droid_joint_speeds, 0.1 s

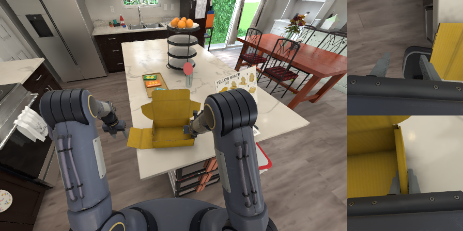R joints -39 50 -35 109 10 2 3, 546 -109 26, 51 3 -86, 4 -100 -1, 10. L joints -11 42 -37 90 8 49 -18, 502 325 40, 0 -3 -100, 7 -100 3, 59. Torso joints 582. Base. Head 0 46. Camera 53 0 683, 70 0 -72, 0 -100 0

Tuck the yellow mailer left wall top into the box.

[0.00, 0.00, 0.00, 0.00, 0.00, 0.00, 0.00, 0.93, 0.04, 0.07, 0.08, 0.08, 0.07, -0.17, -0.01, 0.46, 0.000, 0.000, 0.000, 0.00, 0.00, 0.00]
